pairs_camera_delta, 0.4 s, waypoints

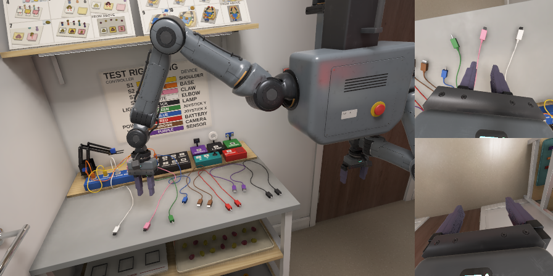R 704 194 1191, 10 90 41, -98 17 -13, 94. L -227 199 911, 7 98 21, -99 4 15, 34. Base. Camera 1431, -10 -90 -41

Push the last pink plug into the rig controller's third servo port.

R: position x=+0 y=+0 z=+0 | L: position x=+11 y=+69 z=-50 rotation rx=-23.2 ry=+5.6 rz=+7.3 | base forward=+0 left=+0 turn_left=+0.0
